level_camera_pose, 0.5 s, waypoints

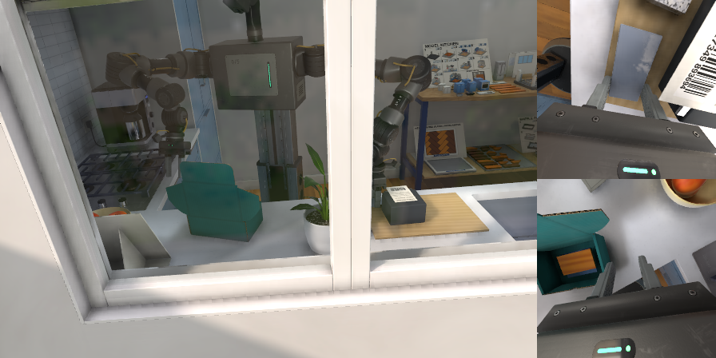R -400 581 1314, -12 94 -32, -94 0 34, 40. L 335 756 1309, 0 100 0, 7 0 -100, 51. Base. Camera 779, -4 43 90, 100 9 0
R400645579488594468406500534040 L584689577500600500507500400051 B500500500

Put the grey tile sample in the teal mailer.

L583673581500600500507500400042
